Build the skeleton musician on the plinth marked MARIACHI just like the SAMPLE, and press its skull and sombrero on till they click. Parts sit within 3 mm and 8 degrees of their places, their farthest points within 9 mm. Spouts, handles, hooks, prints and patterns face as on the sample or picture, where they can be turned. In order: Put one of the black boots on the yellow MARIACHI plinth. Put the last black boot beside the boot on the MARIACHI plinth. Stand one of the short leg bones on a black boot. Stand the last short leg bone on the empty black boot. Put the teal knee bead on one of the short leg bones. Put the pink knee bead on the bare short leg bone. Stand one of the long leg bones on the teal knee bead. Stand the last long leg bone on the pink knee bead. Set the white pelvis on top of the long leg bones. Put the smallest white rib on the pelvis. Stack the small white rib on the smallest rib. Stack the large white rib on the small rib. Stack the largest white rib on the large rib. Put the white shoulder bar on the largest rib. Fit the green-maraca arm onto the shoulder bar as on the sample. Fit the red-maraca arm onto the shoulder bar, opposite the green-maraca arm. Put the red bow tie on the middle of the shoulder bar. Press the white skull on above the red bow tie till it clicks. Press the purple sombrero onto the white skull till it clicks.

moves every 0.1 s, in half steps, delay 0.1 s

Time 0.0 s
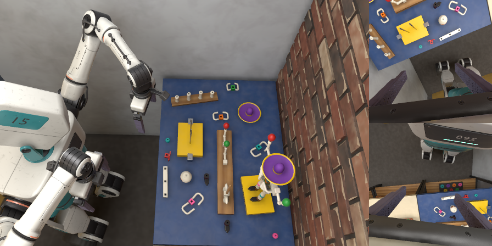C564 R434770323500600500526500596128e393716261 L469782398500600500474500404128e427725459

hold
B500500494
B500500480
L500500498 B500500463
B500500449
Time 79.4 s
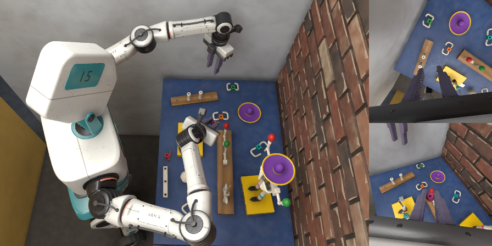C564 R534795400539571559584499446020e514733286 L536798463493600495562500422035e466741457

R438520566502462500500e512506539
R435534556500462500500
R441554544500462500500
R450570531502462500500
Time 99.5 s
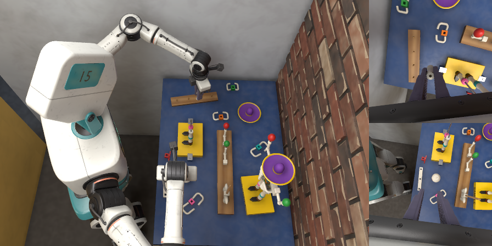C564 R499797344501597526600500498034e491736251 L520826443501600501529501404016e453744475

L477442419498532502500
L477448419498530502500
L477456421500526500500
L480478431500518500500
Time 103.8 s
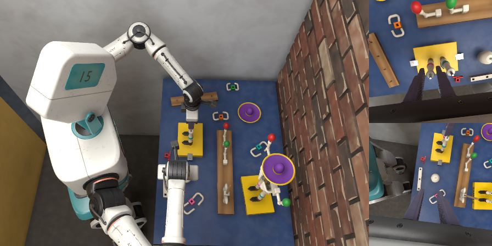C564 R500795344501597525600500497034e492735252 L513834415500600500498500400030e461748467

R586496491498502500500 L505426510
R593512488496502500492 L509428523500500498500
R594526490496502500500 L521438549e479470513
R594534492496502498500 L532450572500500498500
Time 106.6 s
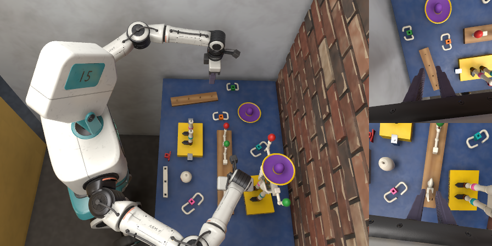C564 R551837342500599517600501496026e511747271 L536818464500600500497500400030e461749467

R502554500
R500550500
R500544500
R500532500
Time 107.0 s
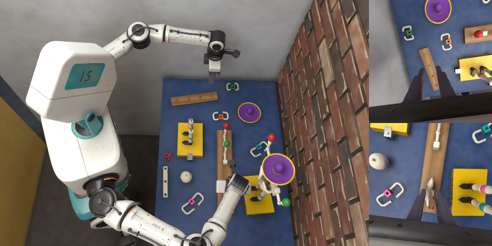C564 R551847342500598517600501496026e513750272 L536818464500600500497500400030e461749467

R500518498
R500508500
hold
R500500500
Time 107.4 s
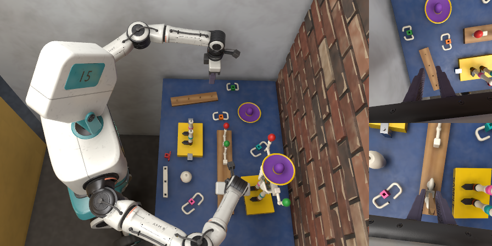C564 R551851342500598517600500496026e513752273 L536818464500600500497500400030e461749467

R500500500498500500474
hold
hold
hold
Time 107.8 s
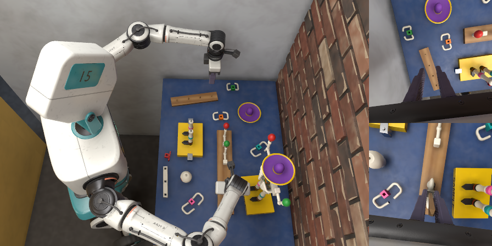C564 R551851342500599517600500496008e513752274 L536818464500600500497500400030e461749467

hold
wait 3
R500488500
R500478500
R498470504
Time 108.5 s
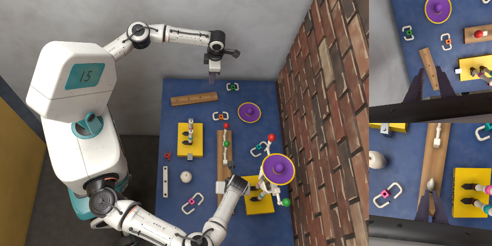C564 R551848342500599517600500496007e513751273 L536818464500600500497500400030e461749467

R493464510
R480452529e498472506
R467442550500498500500e503464518
R458436565e506464526
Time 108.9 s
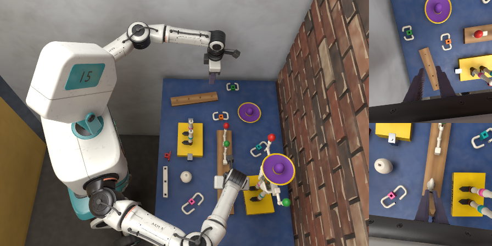C564 R547838348501599517600500496007e513746275 L536818464500600500497500400030e461749467

R454434571e508464536
R454436573e508464540
R454436575e507462544
R454438575500498500500e507466550
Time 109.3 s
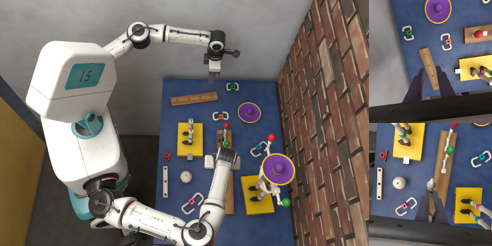C564 R538826362501599516600500497007e514740281 L536818464500600500497500400030e461749467

R454440575e503462552
R457442577
R457442579
R455446583
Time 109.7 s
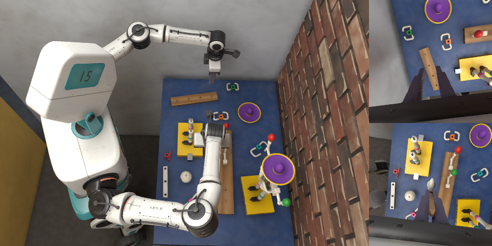C564 R528811380501599516600500497007e515730297 L536818464500600500497500400030e461749467

R453454585502498500500
R455466589e493476579
R455480589e489480583
R459498579
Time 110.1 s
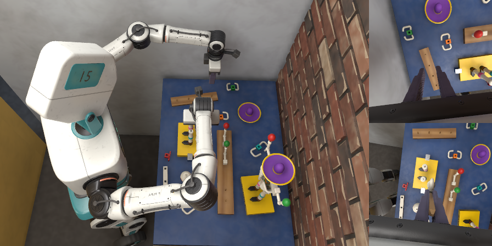C564 R517804399501599516600500498007e514725314 L536818464500600500497500400030e461749467

R466512562
R478518537
R491518519
hold
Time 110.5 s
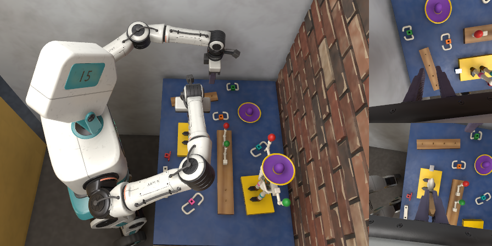C564 R512807409501599517600499498007e513726324 L536818464500600500497500400030e461749467

hold
R500500500
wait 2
R500504500
R500510502500502502500
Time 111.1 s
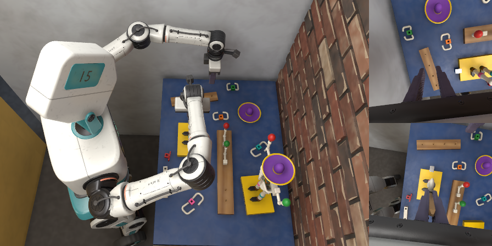C564 R512807409501599517600500498007e513726324 L536818464500600500497500400030e461749467

R500514504
R502514502
R502512500
R500510500
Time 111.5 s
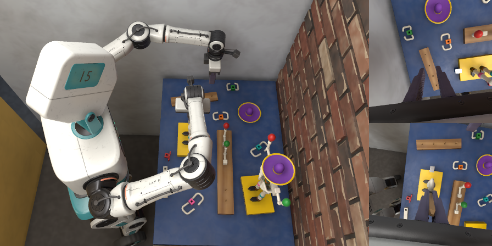C564 R512810410500599517600500497007e514728325 L536818464500600500497500400030e461749467

R500510500
R500510500
R500508500
R500506500
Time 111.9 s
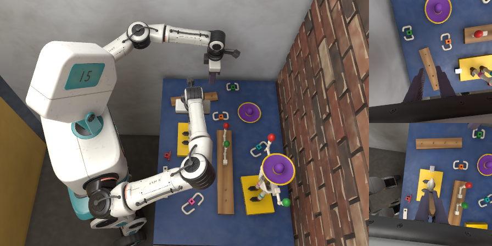C564 R512812410500599517600500497007e514728325 L536818464500600500497500400030e461749467

hold
hold
hold
R500504500
R500510500
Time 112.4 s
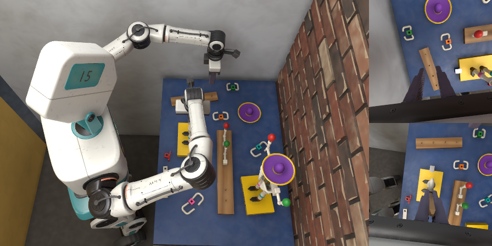C564 R512813410500599517600500497007e514729325 L536818464500600500497500400030e461749467

R500514500
R500512500
hold
R500502500498500500519
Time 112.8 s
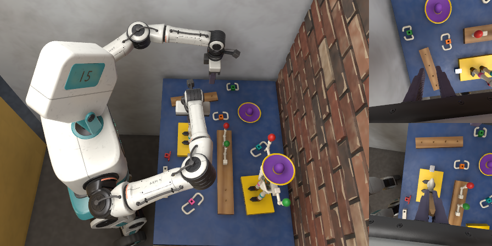C564 R513815410500599517600500497007e514730325 L536818464500600500497500400030e461749467

hold
hold
hold
hold
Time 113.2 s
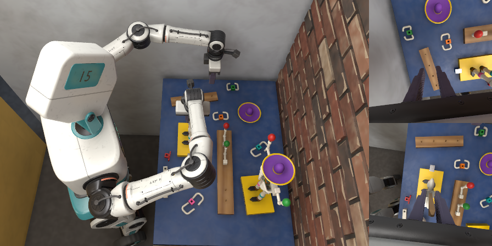C564 R513816410500599516600500497026e514730326 L536818464500600500497500400030e461749467

hold
R500488500 L500486500
R500472500 L498468500
R500448500 L494442498500502500500
R500430500 L486420499500504498500e486454505
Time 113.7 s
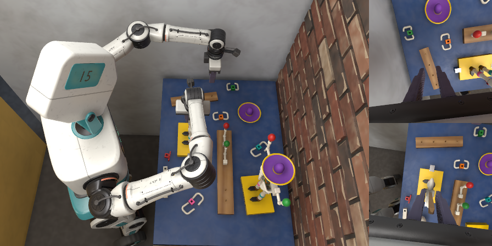C564 R513813410500599516600500497026e514729326 L536815464500600500497500400030e461747467

R500420498 L478406497
R500414498e481462491 L470404496500504498500
R500412500 L463406492
R500412500 L457408491500502500500
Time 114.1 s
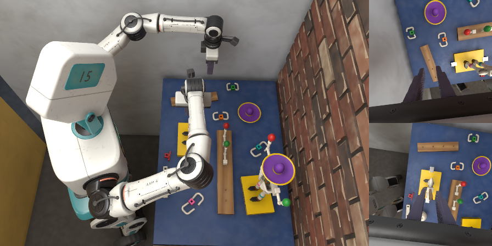C564 R513793409500599516600500497026e510720323 L531793463502600500494501400030e454735470

R500406496 L451412487498502500500
R503400488502500500500 L447414481498502500500
R507400476 L440420476e461456510
R512404463 L436426470500502502500
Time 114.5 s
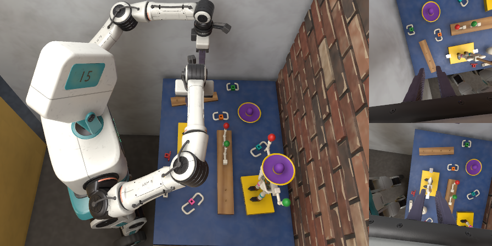C564 R513775408500599517600500497026e507715322 L521776460503600500493500400030e448728473

R522416459 L434432462
R529434456498500498500 L431440456e456462507
R532464458 L429448450e450456501
R528492464498500500500 L426456444498498502500e456464501
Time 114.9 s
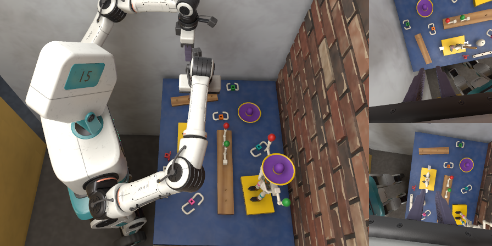C564 R518756398501599517600500497026e504710315 L505760451503600500492501400030e435717475

R519512479 L426466438e464474500
R507520492 L428474432498498502500
R502514498 L430484428500498504500
R500504500 L429492424500496504500
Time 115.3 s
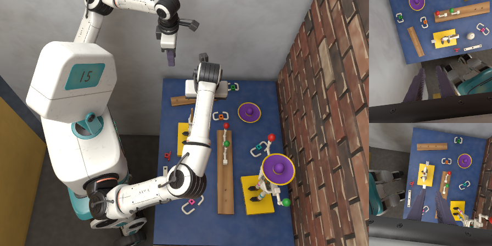C564 R521758394500599516600500497026e506712312 L489752438503600500494500400030e428712475

L433502422498496504500e481480491
L437510424e483480489
L448518435498498502500e491484491
L461522448498496502500e498490494
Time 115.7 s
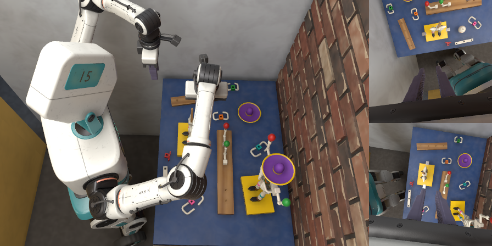C564 R521758394500599516600500497026e506712312 L476753423501600501496501400030e425709474

L476522467e500498496
L489518485e502502500
L498510494498500502500e502502502
L500504498
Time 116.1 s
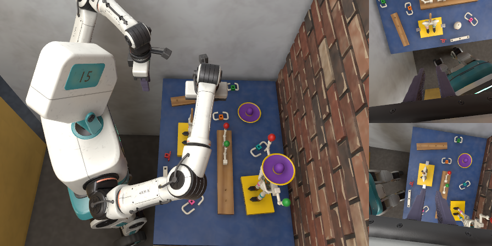C564 R521758394500599516600500497026e506712312 L470757416500600501497501400030e424707473

hold
hold
hold
B500500506
B500500518
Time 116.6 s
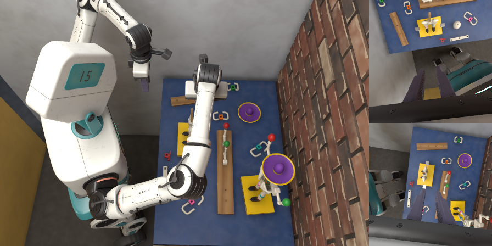C564 R521758394500599516600500497026e506712312 L470758416499600500497500400030e424708473

B500500531
R498500504 L498500502 B500500543
B500500554
B500500562
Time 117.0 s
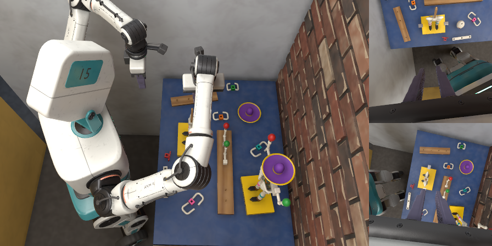C564 R518758404499599516600500506026e509712321 L465758420499600500506500400030e415708474

B500500568
B500500573
R498500500500498500500 L498500500 B501500576
L498500500500498500500 B501500575
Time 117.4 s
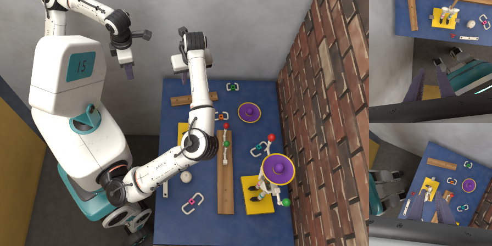C564 R505758428495599515596500529026e516712348 L449758431500600500529500404030e385708471

R500500502 B500500572
B500500567
B500500561
B500500552
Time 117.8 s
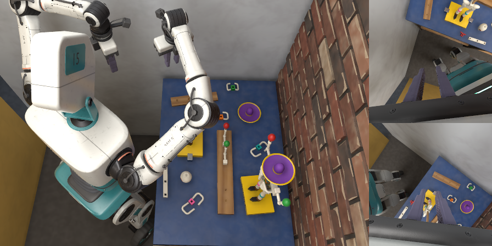C564 R490758445492599514588500547026e517712366 L435758438500600499547500412030e367708465

R502500498 B500500542
B500500530
L502500500 B500500517
R504500500500502500500 L504500500500502500500
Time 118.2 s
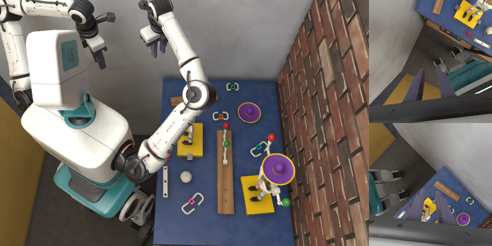C564 R478758455491599513581500559026e515712381 L424758440500600499559500419030e353708458

hold
hold
hold
R498500500
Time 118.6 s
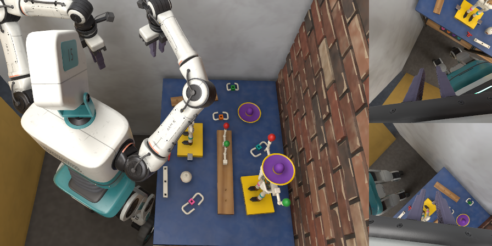C564 R478758455491599513581500559026e515712380 L424758440500600499559500419030e353708458

hold
hold
R510492503
R525486511502502502500
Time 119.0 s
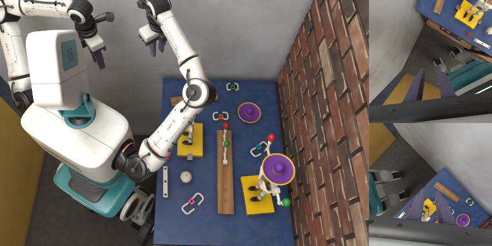C564 R478758455491599513581500559026e515712381 L424758440500600499559500419030e353708458

R551490519506506506500
R578498525508508506500
R594512528510510507500
R596526526512510507500
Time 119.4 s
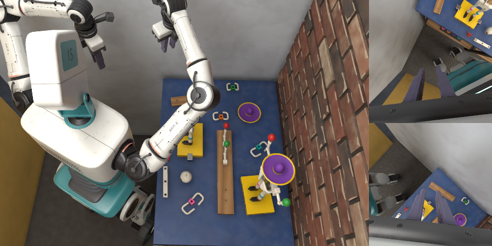C564 R493757460487597519584501554026e521716378 L424758440500600499559500419030e353708458

R592542524512512507500
R588552523512512505500
R583560521512512505500
R579566517514512505505
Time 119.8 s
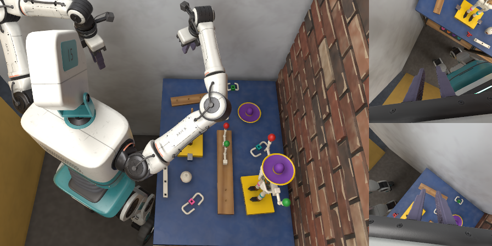C564 R513768465484594529588500547026e530725373 L424758440500600499559500419030e353708458

R575570517514512505500e536542470
R571574518514512507500e532542472
R569576520514514505500
R569578520514514505500
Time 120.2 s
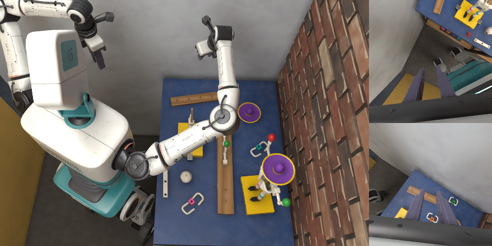C564 R529784469483590541592500538031e537735367 L424758440500600499559500419030e353708458

R567576520514514505500
R567576522514514503500
R564578524514514503500
R564580524512514503500
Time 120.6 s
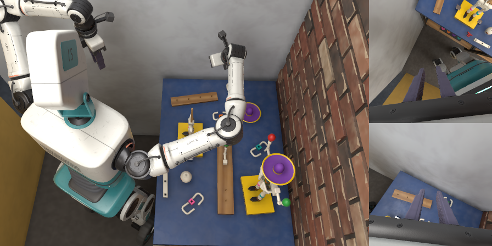C564 R542799473484585550596500530031e541743365 L424758440500600499559500419030e353708458

R562582524512514503500
R560582524514514503500
R558584525514514501500
R554586525512514501500
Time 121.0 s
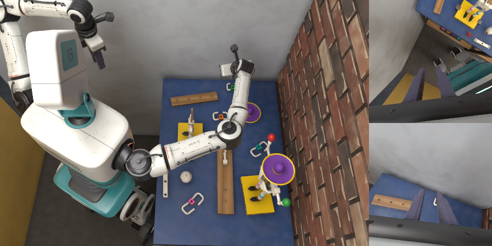C564 R557819479488579560598500518031e542758367 L424758440500600499559500419030e353708458

R547590523512512501500
R543592519512512501500
R535596516510512499500
R527594514510512499500
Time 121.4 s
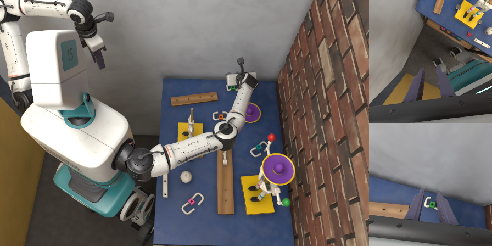C564 R565837483492574567599501511031e540768371 L424758440500600499559500419030e353708458

R519584511510512499500
R512570505508510500500
R504548504504506500500
R502528502502504500500
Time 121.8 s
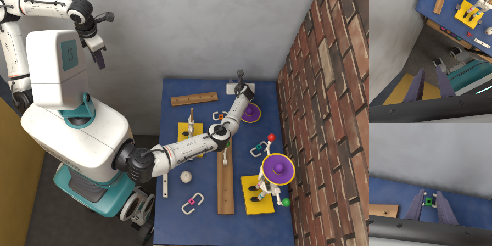C564 R569855484497570571600500503031e535781375 L424758440500600499559500419030e353708458

R500512502
R500504500
hold
hold
R498508502
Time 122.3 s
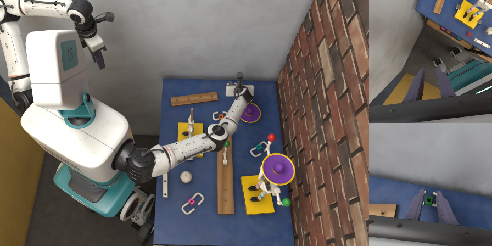C564 R569857485498570572600500502031e534784376 L424758440500600499559500419030e353708458

R498516504
R498526504500498500500
R500528502
R498524500
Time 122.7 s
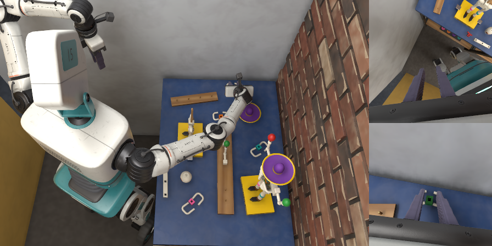C564 R569861485498570572600500503031e530787380 L424758440500600499559500419030e353708458

R500516500
hold
hold
R500500500
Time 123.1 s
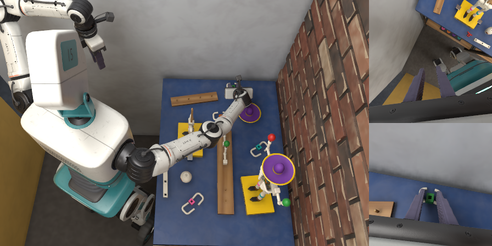C564 R569864485498569572600500503031e528789381 L424758440500600499559500419030e353708458

R500500500500500500469
hold
hold
hold
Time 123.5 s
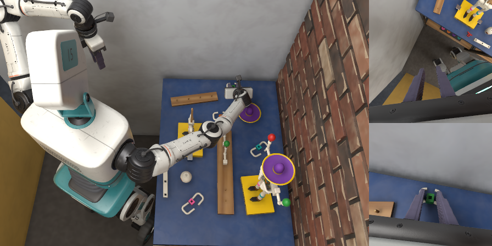C564 R568864485498569572600500503030e528789381 L424758440500600499559500419030e353708458

hold
hold
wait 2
R500486500
R500468500500496500500
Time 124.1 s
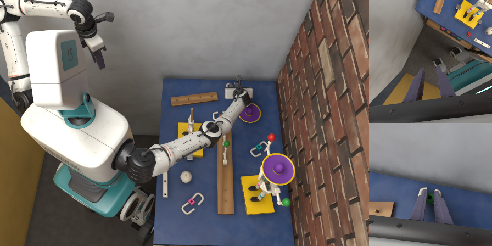C564 R568864485498569572600500503019e528789381 L424758440500600499559500419030e353708458

R496440494500486500500
R487418489500478500500
R481406479500472500500
R474404470500468500500e536446466
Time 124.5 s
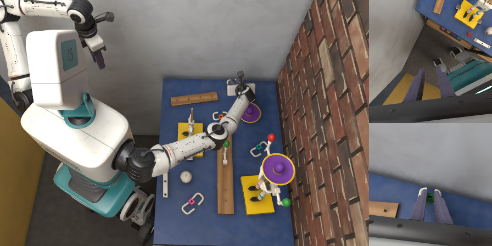C564 R567849484490570571599500515019e536779374 L424758440500600499559500419030e353708458

R470406462500466500500
R463410454500466502500
R459414448500464502500
R457416445500464502500
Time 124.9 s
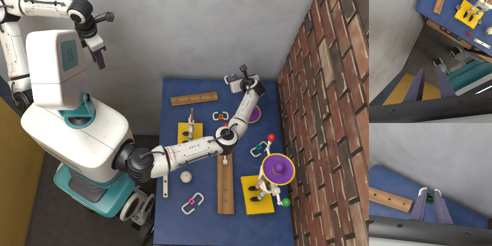C564 R560829475473570567592499538019e542769364 L424758440500600499559499419030e353708458

R454420441498464502500
R452422439498462500500
R450426437500462500500
R450428437500462502500
